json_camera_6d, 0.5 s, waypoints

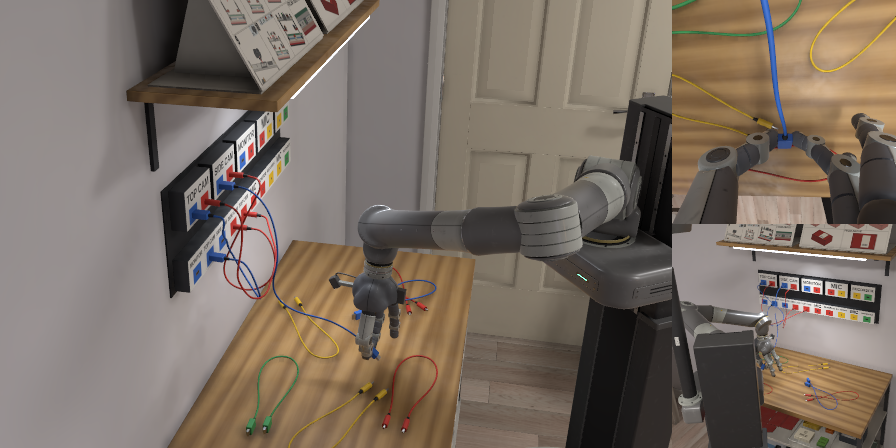R 73 266 1757, -8 93 37, 34 -32 89, 13, tips 0 -18 175, 30 97 176, 0 18 178, -30 95 176. Base. Camera 1852, 1 -91 -42
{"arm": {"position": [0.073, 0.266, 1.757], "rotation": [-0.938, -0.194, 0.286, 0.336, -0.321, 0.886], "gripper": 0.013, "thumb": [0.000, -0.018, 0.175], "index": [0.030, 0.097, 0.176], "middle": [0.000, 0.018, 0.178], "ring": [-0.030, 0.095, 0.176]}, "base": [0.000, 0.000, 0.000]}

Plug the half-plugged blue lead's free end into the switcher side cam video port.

{"arm": {"position": [0.044, 0.203, 1.693], "rotation": [-0.679, -0.476, 0.560, 0.587, 0.106, 0.802], "gripper": 0.000, "thumb": [0.000, 0.011, 0.160], "index": [0.030, 0.097, 0.176], "middle": [0.000, -0.029, 0.149], "ring": [-0.030, 0.094, 0.177]}, "base": [0.000, 0.000, 0.000]}
